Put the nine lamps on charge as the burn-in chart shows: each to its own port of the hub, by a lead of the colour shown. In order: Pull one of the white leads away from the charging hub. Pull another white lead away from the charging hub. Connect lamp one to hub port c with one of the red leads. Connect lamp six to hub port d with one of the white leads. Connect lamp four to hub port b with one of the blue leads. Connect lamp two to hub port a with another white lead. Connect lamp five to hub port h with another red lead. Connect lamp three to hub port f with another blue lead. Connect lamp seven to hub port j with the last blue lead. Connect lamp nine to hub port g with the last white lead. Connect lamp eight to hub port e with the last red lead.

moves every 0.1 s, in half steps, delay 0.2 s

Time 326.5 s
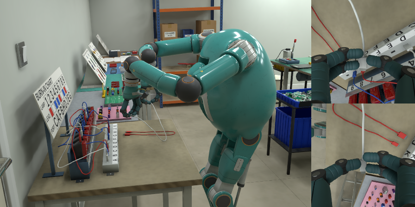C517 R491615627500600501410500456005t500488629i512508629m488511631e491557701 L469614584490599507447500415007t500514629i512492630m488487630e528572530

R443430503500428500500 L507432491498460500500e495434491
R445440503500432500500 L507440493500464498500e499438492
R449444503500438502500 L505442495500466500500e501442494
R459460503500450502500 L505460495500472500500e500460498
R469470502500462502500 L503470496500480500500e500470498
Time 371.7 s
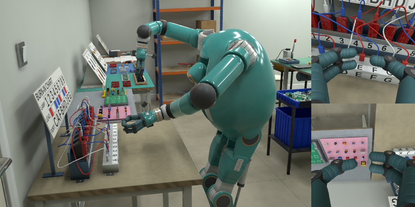C517 R475589675483599497515500401019t500481630i512518631m488517631e509530748 L460620571404519478476491597021t500519629i512482631m488482631e540577521

L524456503540488487500
L522458503552482487500
L522460505565474484500
L520460505575464482500
L520460505583454481500
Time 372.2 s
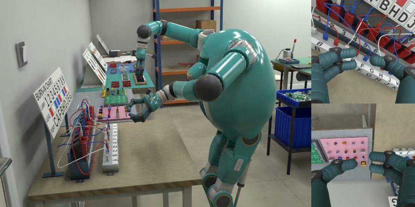C517 R475589675483599497515500401019t500481630i512518631m488517631e509530748 L468607572411540480462457582021t500519629i512482631m488482631e544569515

L520464505585446479500
L518468504584438479500
L518470504578434478500
L518474504569432479500
L520480505559432480500
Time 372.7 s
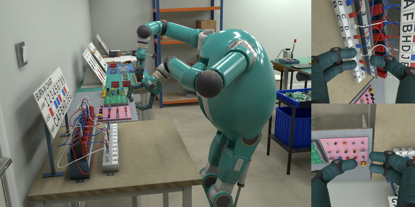C517 R475589675483599497515500401019t500481630i512518631m488517631e509530748 L474597574430570485429430504021t500519629i512482631m488482631e545565514

L522484505551434481500e482496512
L522486505547434480500e487474504
L522488503543432479500e490460499
L524490503539430479500e492454497
L524490503535428480500e494450497
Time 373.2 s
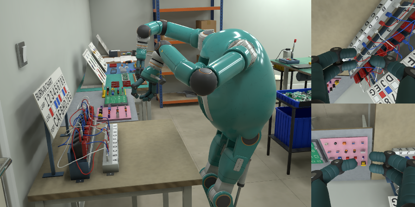C517 R475589675483598497515500401019t500481630i512518631m488517631e509530748 L480592575452587490438458434021t500519629i512482631m488482631e540564517

L524488503531430480500e496462499
L522492503525436481500e498472502
L520494503520444485500e500472500
L516496502514456488500
L512498502510468489500
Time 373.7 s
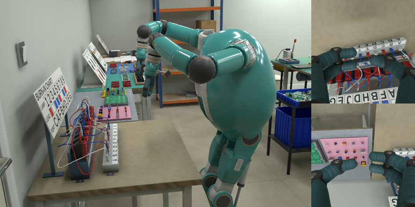C517 R475589675483598497515500401019t500481630i512518631m488517631e509530748 L488589576476597495495494400021t500519629i512482631m488482631e539553517

L504496501505482495500
hold
hold
hold
hold
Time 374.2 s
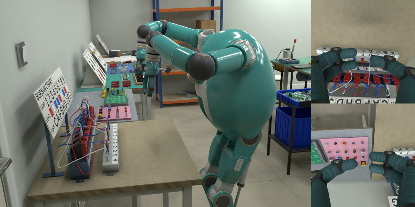C517 R475589675483598497515500401019t500481630i512518631m488517631e509531748 L490589577483598497515500401021t500519629i512482631m488482631e538551517

hold
hold
hold
hold
hold
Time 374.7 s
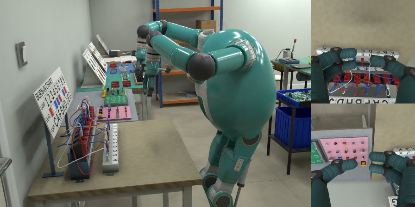C517 R475589675483599497515500401019t500481630i512518631m488517631e509531748 L490589577483598497515500401021t500519629i512482631m488482631e538551517

hold
hold
hold
hold
hold
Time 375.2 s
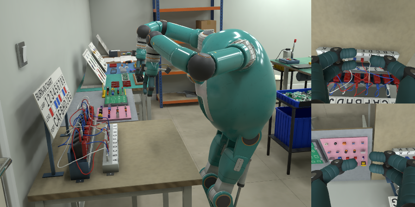C517 R475589675483599497515500401019t500481630i512518631m488517631e509531748 L490589577483598497515500401021t500519629i512482631m488482631e538551517

done
